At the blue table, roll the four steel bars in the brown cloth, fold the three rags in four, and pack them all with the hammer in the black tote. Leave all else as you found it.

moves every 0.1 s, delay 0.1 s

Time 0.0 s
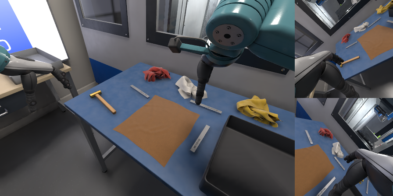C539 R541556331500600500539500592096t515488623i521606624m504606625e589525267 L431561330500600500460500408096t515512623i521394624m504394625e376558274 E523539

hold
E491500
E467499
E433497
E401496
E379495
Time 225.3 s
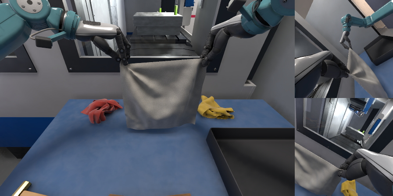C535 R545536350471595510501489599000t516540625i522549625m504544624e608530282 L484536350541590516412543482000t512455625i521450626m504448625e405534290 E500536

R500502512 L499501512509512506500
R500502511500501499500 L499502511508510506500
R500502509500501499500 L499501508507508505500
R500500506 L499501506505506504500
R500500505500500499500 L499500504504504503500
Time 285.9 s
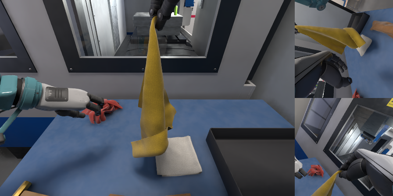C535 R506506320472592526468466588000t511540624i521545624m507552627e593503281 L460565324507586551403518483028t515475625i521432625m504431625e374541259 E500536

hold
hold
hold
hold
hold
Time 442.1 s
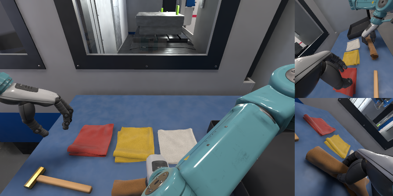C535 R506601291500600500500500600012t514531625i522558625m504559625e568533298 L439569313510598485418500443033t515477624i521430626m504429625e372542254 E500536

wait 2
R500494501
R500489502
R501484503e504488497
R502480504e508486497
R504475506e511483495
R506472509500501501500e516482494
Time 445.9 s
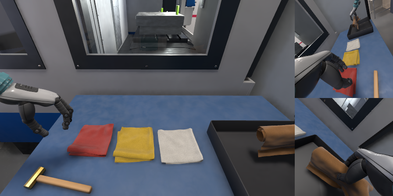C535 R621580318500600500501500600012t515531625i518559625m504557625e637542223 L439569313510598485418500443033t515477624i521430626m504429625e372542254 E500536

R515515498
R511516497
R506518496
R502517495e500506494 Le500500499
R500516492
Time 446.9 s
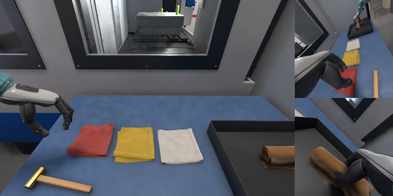C535 R628598311500600501501499600011t515531625i518559625m504557625e636546214 L439569313510598485418499443033t515477624i521430626m504429625e372543254 E500536

R499506486
R499505486
R500504486
R500504487499500501500
R499503487
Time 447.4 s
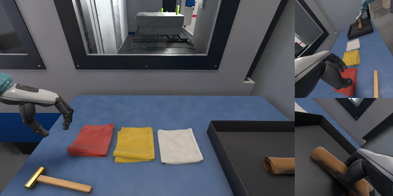C535 R628602303500600501501499600011t515531625i518559625m504557625e635547207 L439569313510598485418499443033t515477624i521430626m504429625e372543254 E500536

R499503487
R500502488
R500501490
R500500493
R499500495
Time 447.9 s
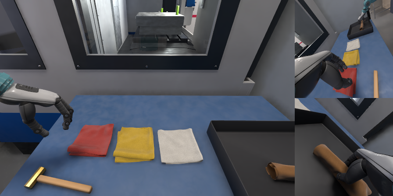C535 R628605298499600500501500600011t517532625i517559625m504557625e634548202 L439569313510598485418499443033t515477624i521430626m504429625e372543254 E500536

hold
hold
hold
R500497500
R500497500500499499500
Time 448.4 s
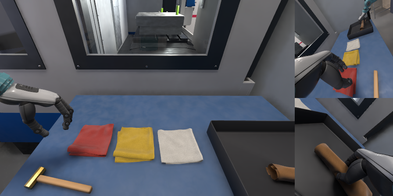C535 R628605297499600500501500600011t517532625i517559625m504556624e633548201 L439569313510598485418499443033t515477624i521430626m504429625e372543254 E500536

R499498499501497499500
R499499498501496500500
R499500497500495500500
R499500498500495499500
R499501498500495499500
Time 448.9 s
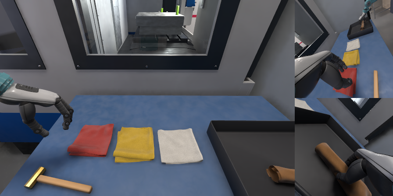C535 R628606296500600501494499600010t517532625i517559625m504556624e633548201 L439569313510598485418499443033t515477624i521430626m504429625e372543254 E500536

R499501498500496500500
R499501498500497500500
R499503498499497500500
R499504498499497500500
R499505498
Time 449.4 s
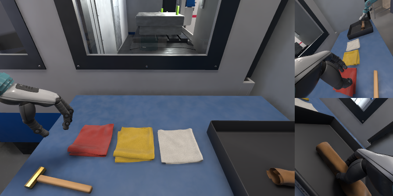C535 R627607296500600501488499599010t518532625i517559625m504556624e634548201 L439569314510598485418500443033t515477624i521430626m504429625e372543255 E500536

R500504498500499500500
hold
R500504499
hold
hold
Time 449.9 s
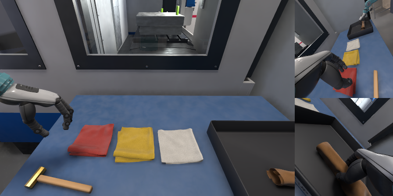C535 R627608295500600501487499599010t518532625i517559625m504556624e633548201 L439569313510598485418500443033t515477624i521430626m504429625e372543255 E500536

hold
hold
hold
R500504500m501493497
Rt499520492i503490496m500501499
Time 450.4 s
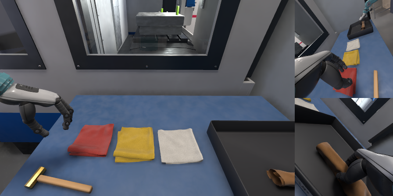C535 R627608295500600501487499599010t518532625i517559625m504556624e633548201 L439569313510598485418500443033t515477624i521430626m504429625e372543255 E500536

R500502501499500500500t498497499i502507501m500512501
Rt497481500i501521501m500523501
Rt497477500i502521501m500521501
R500500501t498480500i502518499m500515500
Rt500492500i502507500
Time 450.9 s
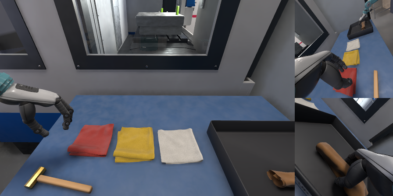C535 R627609296500600500487500599052t515513624i521581626m504580625e634547202 L439569313510598485418500443033t515477624i521430626m504429625e372543255 E500536

R500501502t500498500
R500501501499500500500i500499500e501504502
R500500501t500501500
hold
hold
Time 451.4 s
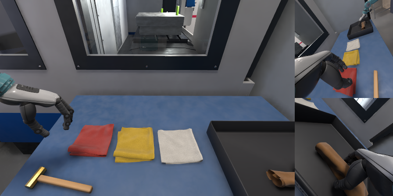C535 R627610297500600499487501599056t515511624i521582625m504582625e634549203 L439570314510598485418499443033t515477624i521430626m504429625e372543255 E500536

hold
R500500500
hold
hold
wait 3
R500497500
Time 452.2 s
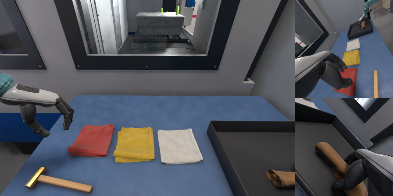C535 R627610297500600499487501599056t515511624i521582625m504582625e634549203 L439570314510598485418500443033t515477624i521430626m504429625e372543255 E500536

R500492500
R500487501
R500484501
R499480501501499500500
R498477502501498500500
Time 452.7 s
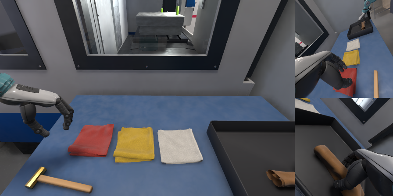C535 R627604297500600499487501599056t515511624i521582625m504582625e634548202 L439570314510598485418500443033t515477624i521430626m504429625e372543255 E500536

R497475504500497500500
R495476505500496500500
R493477506500495500500
R491477508500494500500e503501511
R490478509500493501500
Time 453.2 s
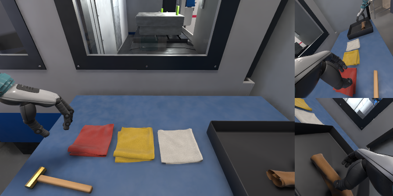C535 R625591299501600500479500598056t515511624i521582625m504582625e635548205 L439570314510598485418500443033t515477624i521430626m504429625e372543255 E500536

R490479509500493501500
R491481508500493500500
R493484507500494500500
R495489505500496500500
R496492504500497500500
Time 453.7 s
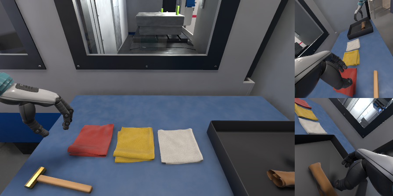C535 R620581303500600500468500595056t515511624i521582625m504582625e636546211 L439569314510598485418500443033t515477624i521430626m504429625e372543255 E500536

hold
hold
hold
R494500501t500506500i500494500m500495500
R486500503501502500500t500511500i500489500m500489500
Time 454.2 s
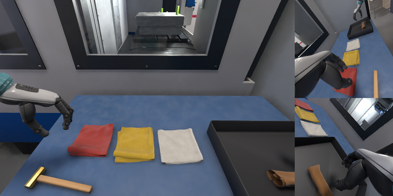C535 R619579304500600500466500594056t515511624i521582625m504582625e636545213 L439569313510598485418500443033t515477624i521430626m504429625e372543255 E500536

R478500505501503500500t500512500i500488500m500488500
R472500506501503500500t500507500i500493500m500493500
R464500508502504501500t501506499i500496500m500498500
R458500510503505501500t501500500m500498500
R455500510503505501500t500501500m500499500
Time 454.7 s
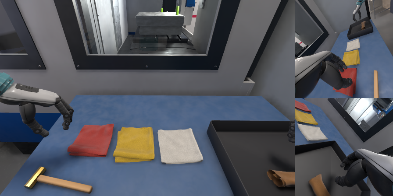C535 R604579307499600503472497596031t515524624i521569625m504571625e637543218 L439569313510598485418499443033t515477624i521430626m504429625e372543255 E500536

R455500510503505501500t501510498i500492498m500496499
R455501509503506501500t500501500i500499500m500498500
R455502509503506501500t500503500i500498500
R454503508503506501500t500509498i499495499m500496499
R455505506502506501500t499499500i500502500m500499500
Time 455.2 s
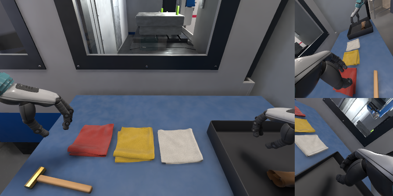C535 R581580313499600508482492598023t516528624i521565625m504568625e636540235 L439569314510598485418499443033t515477624i521430626m504429625e372543255 E500536

R455506504503506501500t499496501i500503501e489491546
R454508503503506501500m500502501
R454508503503507501500t500497501
R455510502503507501500
R458514501503506501500
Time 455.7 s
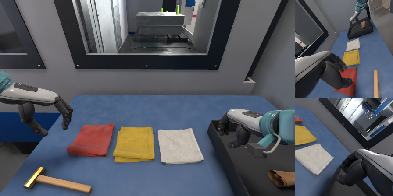C535 R556583315499599513493487599026t515526624i521567626m504567625e626535262 L439568313510598485418499443033t515477624i521430626m504429625e372542254 E500536

R461519501503504500500
R466525501502503500500
R471528501501503500500e468514532
R478529500e475515522
R484528500e483517514
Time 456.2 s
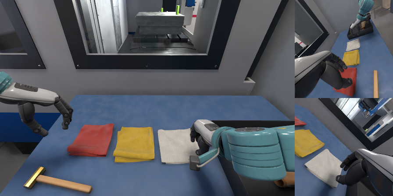C535 R537597316501599517501483599026t515526625i521567626m504567625e610542282 L439569313510598485418499443033t515477624i521430626m504429625e372542255 E500536

R490523500e489514509
R493516500
R496508500
hold
hold
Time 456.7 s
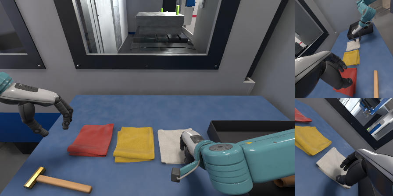C535 R534604316500599517501483599026t515526625i521567626m504567625e606547285 L439569313510598485418500443033t515477624i521430626m504429625e372542255 E500536

hold
hold
R500504500
R500509500501500500500
R500511499
R501511499
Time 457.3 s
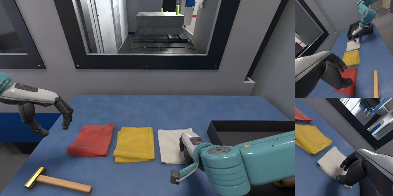C535 R534607316500598518500482598026t515526625i521567626m504567625e605549285 L439569313510598485418500443033t515477624i521430626m504429625e372542254 E500536

R501511499500500501500
R500510500
R500507500
hold
hold
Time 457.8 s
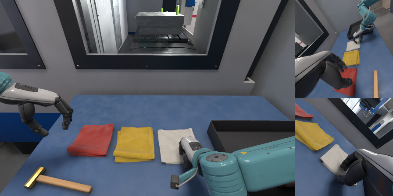C535 R534611316500598518501482598026t515526625i521567626m504567625e606551284 L439569313510598485418500443033t515477624i521430626m504429625e372542254 E500536

hold
hold
R500501500
R500502500
R500503501
R500503501
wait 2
R500503500t501506500i500494500m500495500
R500503498
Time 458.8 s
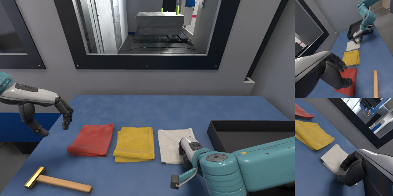C535 R534611316499598517501483598024t515527625i521566626m504566625e606552284 L439569313510598485418500443033t515477624i521430626m504429625e372542255 E500536

R500503497i500494500m500495500
R500502497t500505500i500494500m500495500
R500502497t500504500i500494500m500495500
R500502497t500504500i500493500m500495500
R500502497t500504500i500493500m500494500
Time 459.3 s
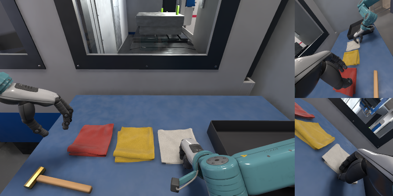C535 R534612314499598518501482598007t515535624i521556626m504558626e606552284 L439569313510598485418500443033t515477624i521430626m504429625e372542255 E500536

R500501497t500504500i500493499m500495500
R500502497t500504500i500492498m500494500
Rt500504500m500494499
Rt500504500m500494500
Rt500505500m500495500
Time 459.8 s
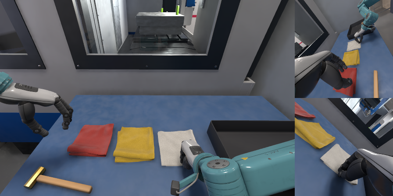C535 R534612313499598518501482598000t515540625i522549625m504549625e606553284 L439569313510598485418500443033t515477624i521430626m504429625e372542255 E500536

Rt500506500
R501503500t500507499
R501503500t501508497i499495498m500497498
Rt502518492i498487494m501493496
Rt504528486i497480490m501490494
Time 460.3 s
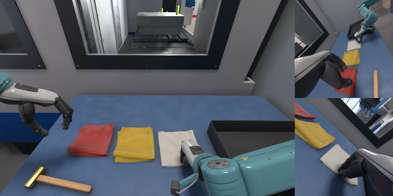C535 R534612313499598518501482598000t514543625i521549625m504546625e606553284 L439569313510598485418500443033t515477624i521430626m504429625e372542255 E500536

R500500500t505530485i497479490m501490495
R500499500
R500498501m499492495
R500495501
R500492501
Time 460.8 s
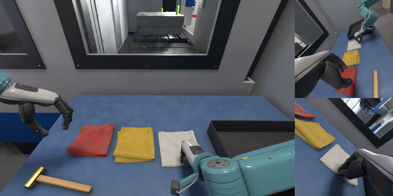C535 R534611313500598517501483598000t514545624i522549625m504544624e606552284 L439569313510598485418500443033t515477624i521430626m504429625e372542254 E500536

R500489501t505528486
R500487502500500499500
R500488501
R500489501t505527486
R500492501t502498501i499502500m501506501
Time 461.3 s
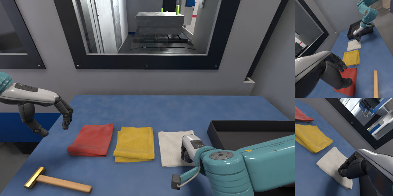C535 R534605314500598518500482598000t513545624i522548625m503544624e606549284 L439569313510598485418500443033t515477624i521430626m504429625e372542254 E500536

R500495501
R500497501t501497500i500501500m500506501
Rt500505497i500495498m500501500
Rt500502499i500496499m499501501
Rt500502499
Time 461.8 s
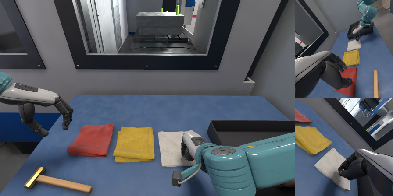C535 R534603314500598518500482598000t514544624i522552626m503549625e606548284 L439569313510598485418500443033t515477624i521430626m504429625e372542255 E500536

hold
R500501501499500500500t500497500i500502500m500505501
R500501501498500500500t500486501i501513502m500510501
R500502502497500500500t500480501i501516500m499522502
R500502504497500500500t500481500i500518500m500516500
R500503505495500500500i499511499m501512499
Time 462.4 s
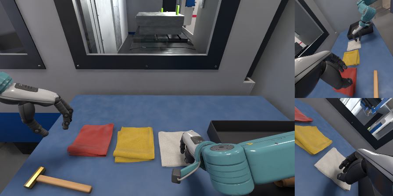C535 R534604315500599514500486599026t514526624i523566626m503568627e606548284 L439569313510598485418500443033t515477624i521430626m504429625e372542255 E500536

R500504506494500500500
R500505506494500500500t501499500e500495501
R500504506495500500500i499500499
R500504505495500500500
R500503504496500501500
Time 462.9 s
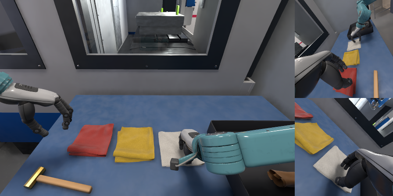C535 R534606317501600504501496600035t515521624i521572625m504572625e606546285 L439569313510598485418500443033t515477624i521430626m504429625e372542254 E500536

R500502503497500501500
R501502502497501500500
hold
R500500501
hold
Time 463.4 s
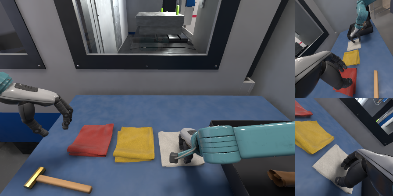C535 R534607318500600500501500600035t515521624i521572625m504572625e606546285 L439569313510598485418500443033t515477624i521430626m504429625e372542255 E500536

hold
R500503500500499500500
R500507499
R500508499
R500507500501500500500
R500505500
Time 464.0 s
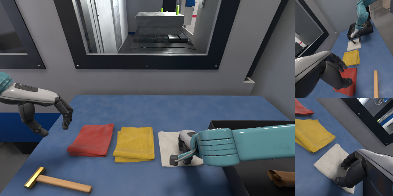C535 R534610318500600500500500600035t515521624i521572625m504572625e606548285 L439569313510598485418500443033t515477624i521430626m504429625e372542254 E500536

R500502500
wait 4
R500501500
R500503500
R500504500
R500503500
